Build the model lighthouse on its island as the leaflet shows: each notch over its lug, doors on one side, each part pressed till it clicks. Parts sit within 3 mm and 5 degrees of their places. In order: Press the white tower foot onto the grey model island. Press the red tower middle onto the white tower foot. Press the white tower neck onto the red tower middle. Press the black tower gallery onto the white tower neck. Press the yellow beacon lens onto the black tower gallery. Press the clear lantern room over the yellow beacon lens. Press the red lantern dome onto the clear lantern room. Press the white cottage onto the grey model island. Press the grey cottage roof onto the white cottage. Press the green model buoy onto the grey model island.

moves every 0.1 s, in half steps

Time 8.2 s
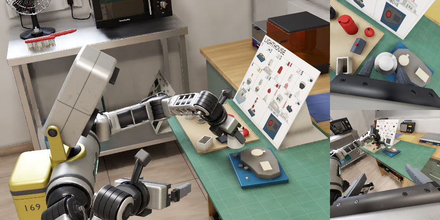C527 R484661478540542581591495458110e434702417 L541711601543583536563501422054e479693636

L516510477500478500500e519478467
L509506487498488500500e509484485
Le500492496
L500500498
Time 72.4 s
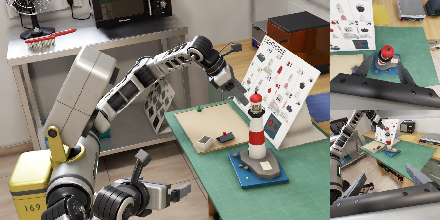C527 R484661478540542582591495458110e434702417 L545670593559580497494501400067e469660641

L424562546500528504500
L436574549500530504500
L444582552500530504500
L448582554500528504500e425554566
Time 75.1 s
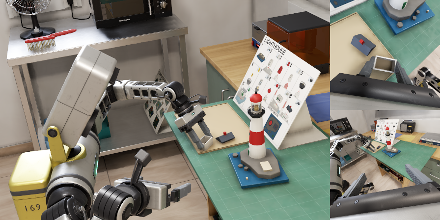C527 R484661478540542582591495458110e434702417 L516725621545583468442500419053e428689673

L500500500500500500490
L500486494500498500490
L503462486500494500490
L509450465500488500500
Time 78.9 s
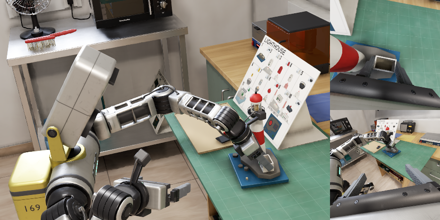C527 R484661478540542582591495458110e434702417 L561718571557582506510500400053e484679624

L500530500
hold
hold
L500512500
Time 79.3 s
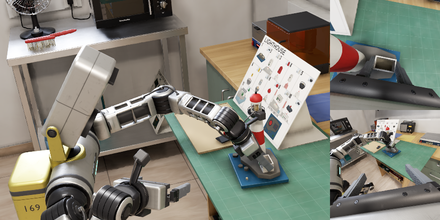C527 R484661478540542582591495458110e434702417 L561718571557582506510500400053e484680624

L500500500
L500496500
hold
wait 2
L498496500500500500518
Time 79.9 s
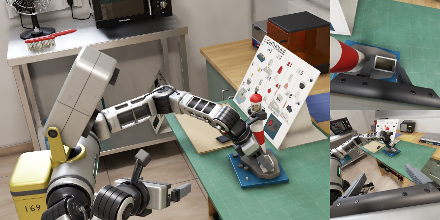C527 R484661478540542581591495458110e434702417 L561718571556583506510500400053e484679624

hold
hold
hold
L484498499
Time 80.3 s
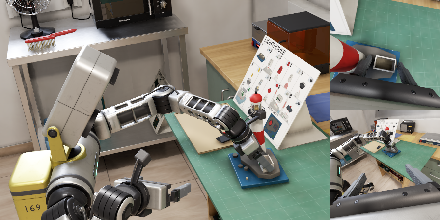C527 R484661478540542582591495458110e434702417 L561718571556583506510500400071e484679624

L456490497
L435486505500508500500
L429486517500520500500
L433490531500530500500
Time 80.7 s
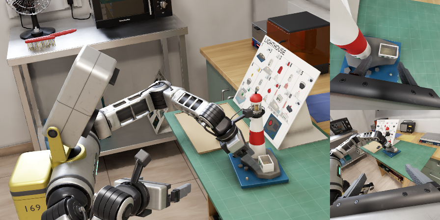C527 R484661478540542582591495458110e434702417 L549715573557582502503500400071e480678633

L441494544500534500500
L450498552500536500500
L457500559500538500500
L463500563500538500500
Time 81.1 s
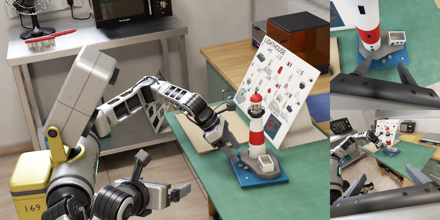C527 R484661478540542582591495458110e434702417 L539714582556582489480501402071e468681650

L469500566500536500500e431508563
L475500568500536500500e432510555
L481498569500536500500
L489500571500536500500
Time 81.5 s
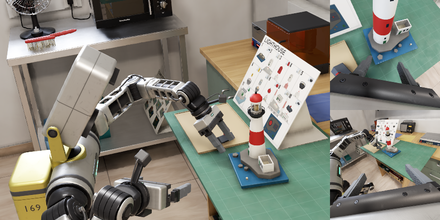C527 R484661478540542582591495458110e434702417 L532714598550582472451500413071e454683663

L493500572500536500500
L499500572498536500500
L503500572498536500500
L505500573500538500500
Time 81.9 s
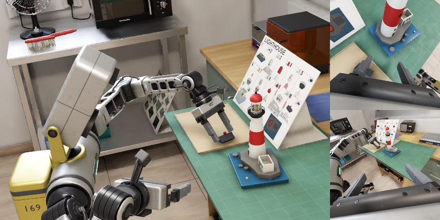C527 R484661478540542582591495458110e434702417 L531713611543581460432499426071e446686667

L505502573502538498500
L505508567500534498500
L505518561500528500500
L505518542500520500500
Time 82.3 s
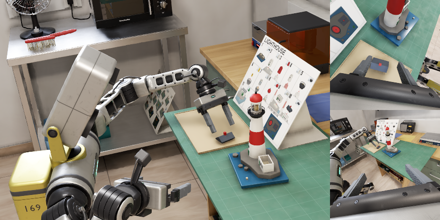C527 R484661478540542582591495458110e434702417 L532715628530581449414500448071e447688667

hold
L500502504
hold
hold
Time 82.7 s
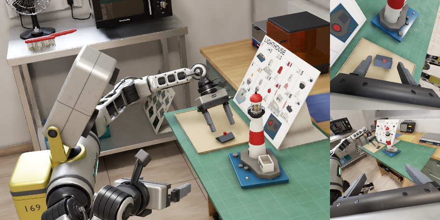C527 R484661478540542582591495458110e434702417 L533716630528581448412500452071e447689667

L505520492
L509540485
L507546486
L504536494
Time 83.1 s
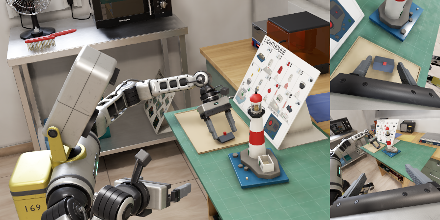C527 R484661478540542582591495458110e434702417 L534724628528581448412500452071e448691666

L502520498
L500506500
hold
hold
L500500500500500500460
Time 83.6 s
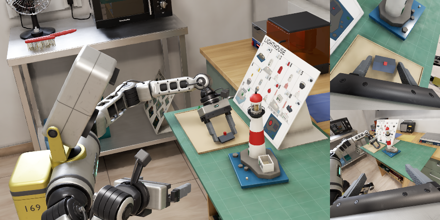C527 R484661478540542581591495458110e434702417 L534725628528581448412500452071e448691666

L500500500500500500460
L500500500500500500460
L500500500500500500490
L498496498500500500490
L495472490500496500490
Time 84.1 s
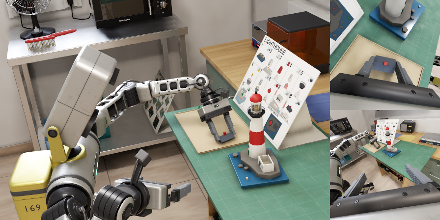C527 R484661478540542582591495458110e434702417 L534725628528581448412500452057e448691666

L488448477500490500500e488478503
L473444454500478500500
L461456435500466500500
L454470422500460500500
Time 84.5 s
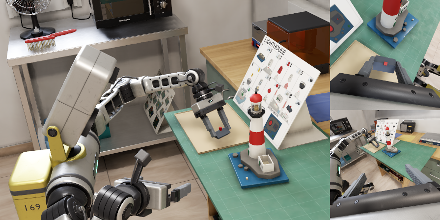C527 R484661478540542582591495458110e434703417 L529715619536581454421500439057e443687668

L452476420500460500500
L452480418498462502500
L460480415498462502500
L481482410498460500500
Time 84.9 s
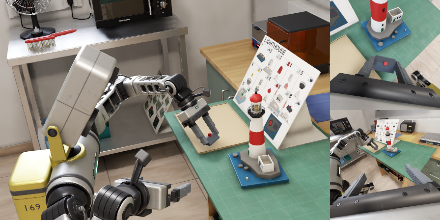C527 R484661478540542582591495458110e434703417 L519710601548581466442500418057e443685668

L505484410500460500500e577464458
L538488421500460502500e595464439
L565492435498460502500e596472427
L582498446498460500500e588478420
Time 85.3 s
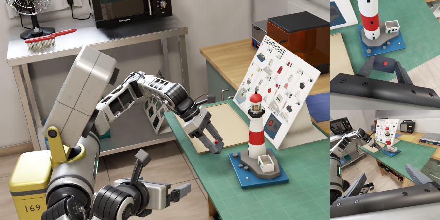C527 R484661478540542581591495458110e434702417 L526707584555581482469500405057e461678656

L590500457500460498500
L593502461500460498500
L591504465498462500500
L575508470498468500500
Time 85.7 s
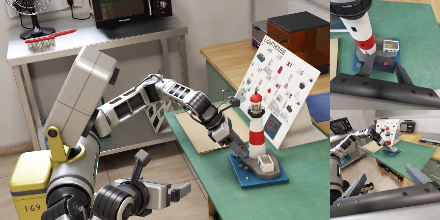C527 R484661478540542581591495458110e434702417 L545708575558581498497500400057e477675637

L556510478500474498500
L535508489500484498500
L516504495
hold
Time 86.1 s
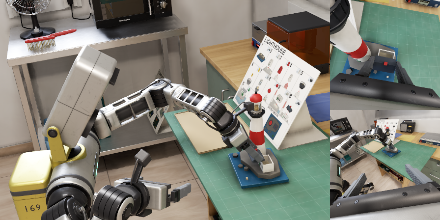C527 R484661478540542581591495458110e434702417 L553709571559581506510500400057e482675628

hold
hold
L524504500
L546508499
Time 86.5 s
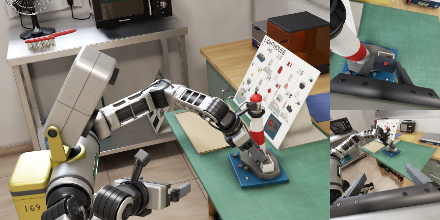C527 R484661478540542582591495458110e434702417 L557710571559581505510500400057e482675627

L540510499
L520508502
L506506500
L502508500
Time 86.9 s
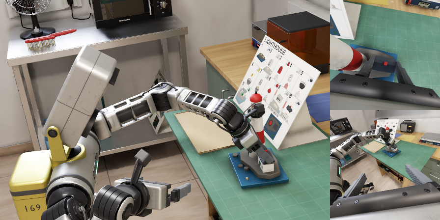C527 R484661478540542582591495458110e434702417 L561711571559581505510500400057e483677624

L500510500
L500512500
hold
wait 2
L500510500
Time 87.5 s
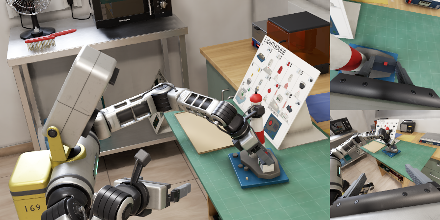C527 R484661478540542582591495458110e434702417 L561713571559581506510500400057e484677624

L500518500
L500524500
L500530500
hold
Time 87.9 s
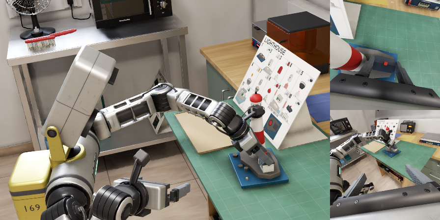C527 R484661478540542582591495458110e434702417 L561713571560579506510500400057e483678625

hold
L500514500
L500500500
L500496500
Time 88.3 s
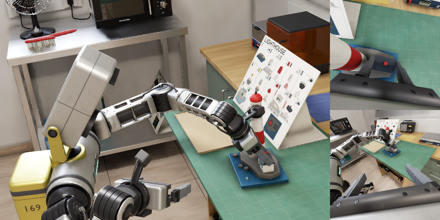C527 R484662478540542582591495458110e434703417 L561713571559580506510500400057e484677624

hold
hold
hold
L500496500500500502513
hold
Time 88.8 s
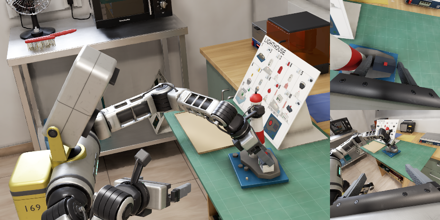C527 R484661478540542582591495458110e434702417 L561712572559581506510500401070e484677624

hold
hold
L488490499500500500500
L466468497
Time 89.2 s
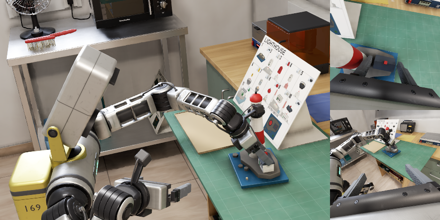C527 R484661478540542582591495458110e434702417 L559711571558581506510500400070e483677624

L444450504500498500500
L428446521500492502500e475464538
L426456545500488502500
L431476567500486504500
